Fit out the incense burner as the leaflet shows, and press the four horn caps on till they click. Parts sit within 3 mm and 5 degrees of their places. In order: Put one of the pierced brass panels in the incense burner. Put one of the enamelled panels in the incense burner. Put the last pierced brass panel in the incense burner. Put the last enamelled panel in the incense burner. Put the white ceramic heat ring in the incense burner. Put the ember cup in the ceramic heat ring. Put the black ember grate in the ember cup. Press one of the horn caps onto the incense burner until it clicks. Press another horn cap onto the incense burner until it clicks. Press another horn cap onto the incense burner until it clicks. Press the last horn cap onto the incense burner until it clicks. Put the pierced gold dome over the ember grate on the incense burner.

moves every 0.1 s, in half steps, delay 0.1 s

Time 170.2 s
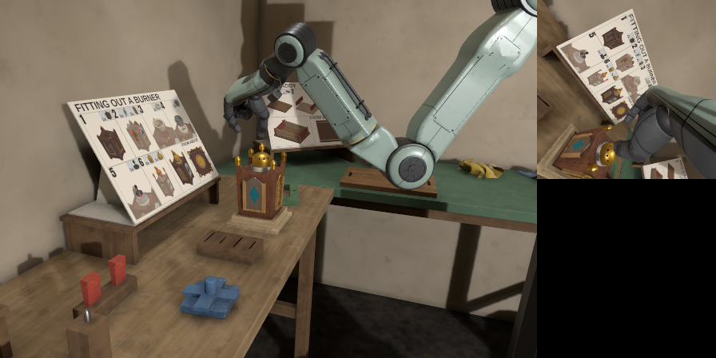C517 R489542489508586549407489535025t519526649i520587650m508552590r487549579e575552454

done
